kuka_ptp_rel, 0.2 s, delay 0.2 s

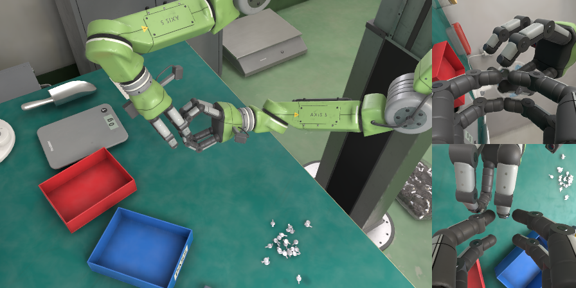R joints -6 22 49 22 140 143 39, 540 -87 190, -32 23 -92, -3 97 26, 20, tips 18 -18 147, 18 18 146, -18 18 147, -18 -18 147. L joints -52 1 2 66 40 59 95, 522 -107 185, 96 -20 18, -23 -25 94, 5, tips 18 11 131, 18 -10 131, -18 -6 130, -18 7 130. Torso joints 780. Camera 751 452 834, -33 -56 -76, -86 50 0

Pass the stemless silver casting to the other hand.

R: GRIP(3.7)
R: SET_thumb({thumb_x 0.0, thumb_y 3.8, thumb_z 0.0})
R: SET_index({index_x 0.0, index_y -4.1, index_z 0.1})
R: SET_middle({middle_x 0.0, middle_y -4.4, middle_z 0.1})
R: SET_ring({ring_x 0.0, ring_y 4.4, ring_z 0.1})
L: GRIP(0.0)
